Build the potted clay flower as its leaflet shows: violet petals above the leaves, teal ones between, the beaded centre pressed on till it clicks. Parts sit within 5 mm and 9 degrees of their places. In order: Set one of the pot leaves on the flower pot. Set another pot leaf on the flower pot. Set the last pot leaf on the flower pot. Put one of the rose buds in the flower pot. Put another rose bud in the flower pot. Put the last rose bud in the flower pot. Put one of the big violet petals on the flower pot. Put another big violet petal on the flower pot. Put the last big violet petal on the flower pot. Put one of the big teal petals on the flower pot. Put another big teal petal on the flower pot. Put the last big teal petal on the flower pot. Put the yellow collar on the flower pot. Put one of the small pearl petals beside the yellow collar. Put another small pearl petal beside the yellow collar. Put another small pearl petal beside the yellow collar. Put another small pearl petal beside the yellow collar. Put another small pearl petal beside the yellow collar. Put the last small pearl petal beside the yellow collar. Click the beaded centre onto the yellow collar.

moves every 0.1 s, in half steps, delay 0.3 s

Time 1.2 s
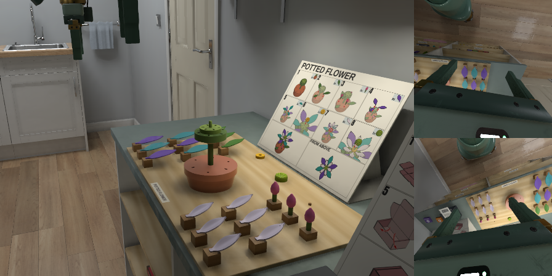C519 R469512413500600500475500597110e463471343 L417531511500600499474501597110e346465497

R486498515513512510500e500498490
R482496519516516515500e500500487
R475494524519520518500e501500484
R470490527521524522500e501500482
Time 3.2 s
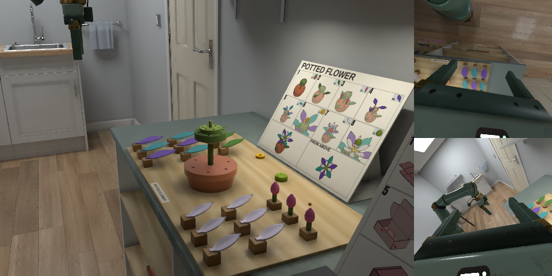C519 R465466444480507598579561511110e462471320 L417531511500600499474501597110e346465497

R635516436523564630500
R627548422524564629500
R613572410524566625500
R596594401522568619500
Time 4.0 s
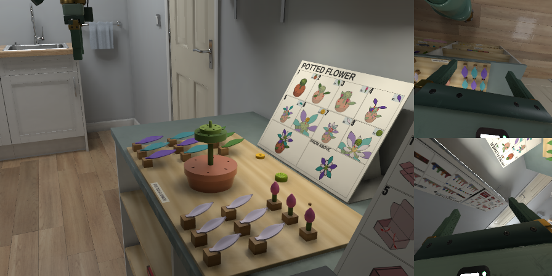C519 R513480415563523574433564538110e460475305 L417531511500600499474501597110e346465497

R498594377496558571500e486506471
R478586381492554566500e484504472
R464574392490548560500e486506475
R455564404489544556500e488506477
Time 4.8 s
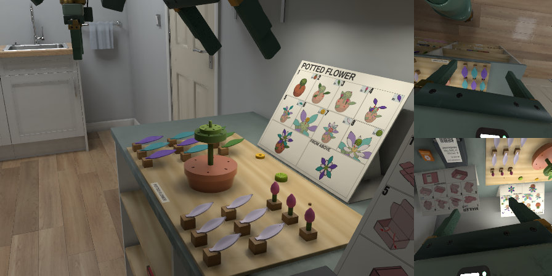C519 R508515369548585521454503589110e455479291 L417531511500600499474501597110e346465497

R456520451491516532500e493506488
R462514459492514526500e493504490
R468512467491510522500e495504494
R474508475493508518500e496502495
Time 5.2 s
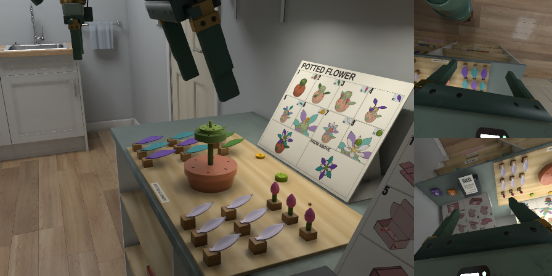C519 R499521357528595511467499595110e453481288 L417530511500600499474501597110e346465497

R482504483496506511500e498500497
R489500488498502507500e499500498
R494500495
hold
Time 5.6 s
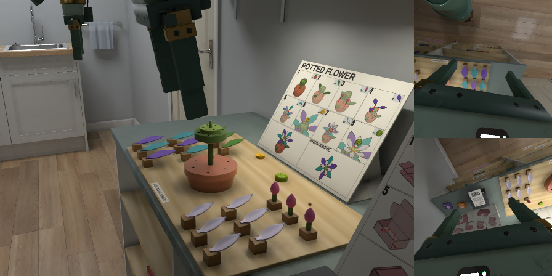C519 R493523351515599504475500597110e451482286 L417531511500600499474501597110e346465497

hold
hold
B501501500
B504503502
B509506503
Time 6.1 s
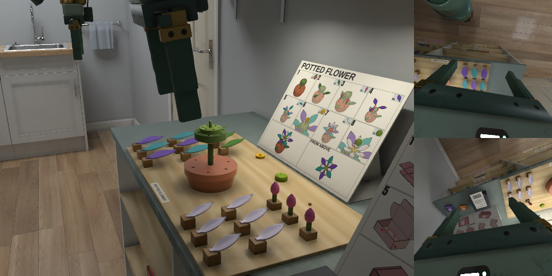C519 R492524350514599504475500597110e451482285 L417531511500600499474501597110e347465497

B513510504
B517513506
B521515507
B524517508
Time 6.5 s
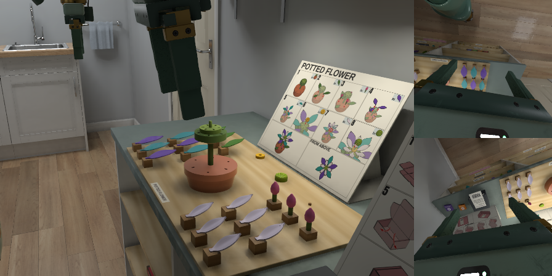C519 R494523353514599504474500597110e455482289 L418530514500600499474501597110e348465500

B526519509
B528521510
B530522511
B531523511
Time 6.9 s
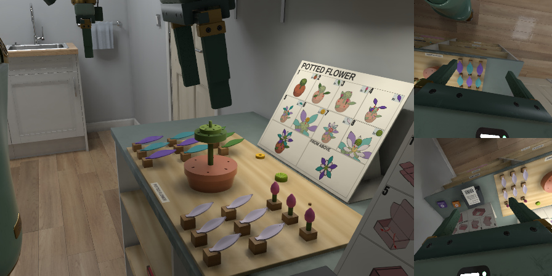C519 R502524364513599504472500596110e464482300 L423530523500600499472501596110e353465509

B531523511
B531523510
B529522510
B528521510
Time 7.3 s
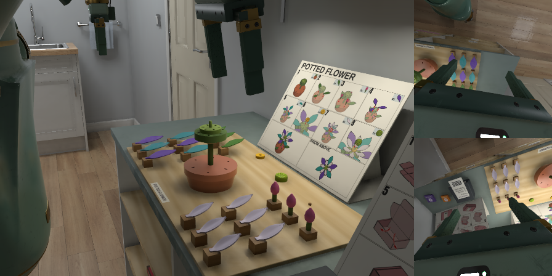C519 R512524381513599504469500595110e477482316 L428531537500600499469501595110e359465521

B526519509
B524517508
B520515507
B517513506
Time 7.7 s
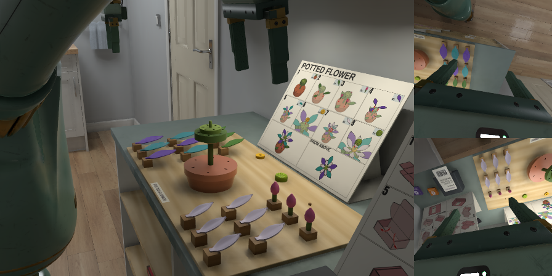C519 R520524395513599505467500594110e485482327 L432531549500600499466501594110e363465529

B513509505
B509506503
hold
hold
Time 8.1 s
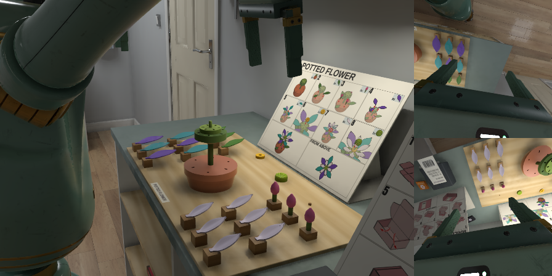C519 R527524407513599505465500594110e493482338 L436531559500600499464501593110e367465537

hold
hold
hold
hold
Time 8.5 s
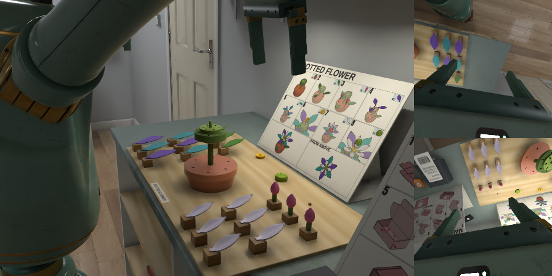C519 R529524410513599505464500593110e496482341 L437531561500600499464501593110e368465539

L497500500499498498500
L494502502498496497500
L492506506495494494500e481520512
L489512508493490490500e473532518
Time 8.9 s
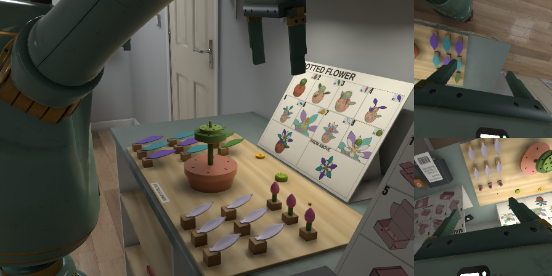C519 R529524410513599505464500593110e496482341 L437531561500600499464501593110e368465539

L487518510490488490500e467542522
L487522510486486488500e465550524
L492528506485484486500e463560528
L497534502482484486500e464570532
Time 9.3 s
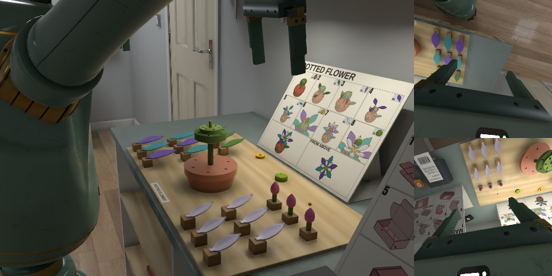C519 R529524410513599505464500593110e496482341 L435532562505600496460506591110e364469541

L503540498479486486500e470580537
L512544493476488485500e478588541
L525546486478492487500e491592544
L538546477476496488500e508594547
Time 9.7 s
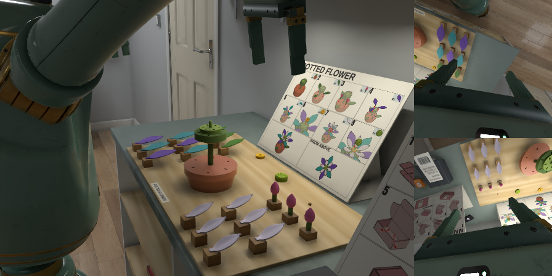C519 R529524410513599505464500593110e496482341 L434538564515598486451520585110e357481547

L550544467477500490500e523594548
L560538460480504493500e539586548
L570532453484508495500e557578550
L573522448489512498500e572566549
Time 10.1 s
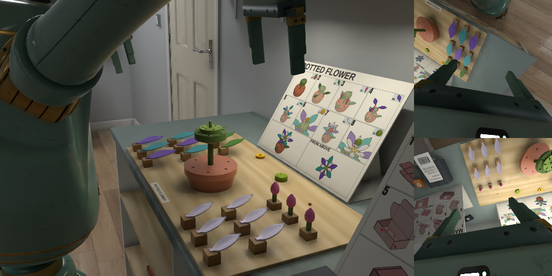C519 R529524410513599505464500593110e496482341 L440549560527591468449541576110e356505559

L574514442494514499500e584546545
L571504442501516502500e588524537
L567498442507516502500e593512530
Re499500498 L562492446512516503500e592494523
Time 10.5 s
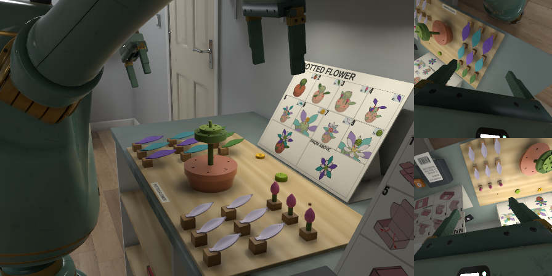C519 R529523410513599505464500593110e496482341 L454555550527586457455551574110e370519569

L555488454518514504500e588474517
Re498498501 L548482461524512505500e586456508
Re498498501 L542480469526508505500e576448501
L533480480528504504500e562444493
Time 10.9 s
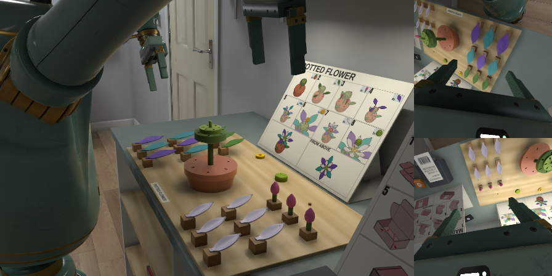C519 R529524410513599505464500593110e496482341 L468555539519589459463545581110e390518574

L526478488530502503500e552438489
L521478494528500501500e544442485
L518478501528500501500e532442483
L514478505526498501500e525450484
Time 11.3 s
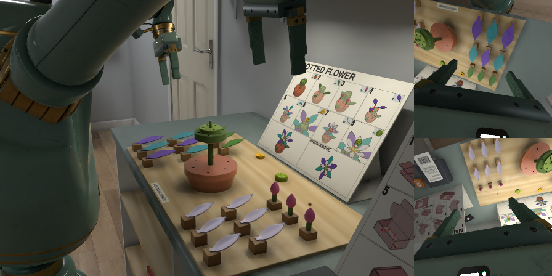C519 R529524410513599505464500593110e495481341 L476551533513596477466526590110e404506573

L510478507522498499500e520456483
L505482506517498500500e512464486
L505488506514498499500e510472487
L504492505509498498500e504482492
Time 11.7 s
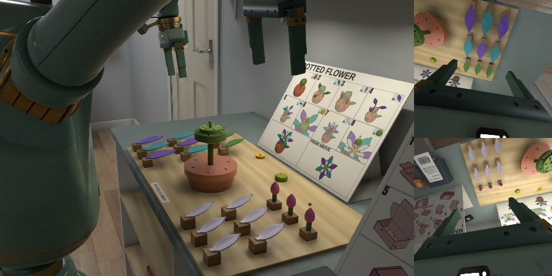C519 R529524410513599505464500593110e495481341 L480547533512599494465510593110e409498571

hold
hold
hold
hold
